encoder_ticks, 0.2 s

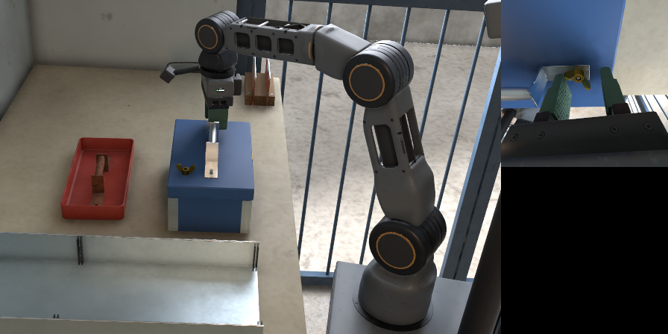R joints 24 14 85 0 82 -44, 470 -183 951, -1 0 -100, 35 -94 -1, 41. Torso joints 296. Base. Camera 212 1094 1648, 12 -84 -53, -98 -18 6
2321,2211,3010,2048,2979,1543,41,296,0,0,2048

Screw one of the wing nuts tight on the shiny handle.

2310,2211,3026,2050,2962,1554,41,296,0,0,2048
